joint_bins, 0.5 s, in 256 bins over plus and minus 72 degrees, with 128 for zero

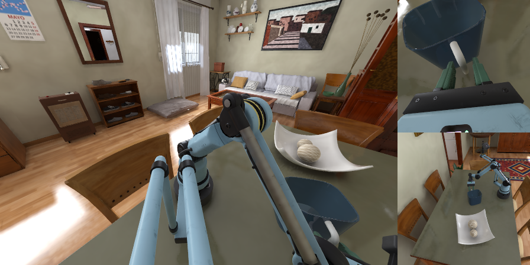R joints 57 44 136 50 110 74, 335 -229 826, 41 68 -61, 85 -52 0, 40. Camera 4 -350 1235, 4 86 -52, 100 -5 0

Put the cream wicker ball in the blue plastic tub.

127 120 118 128 127 129 109
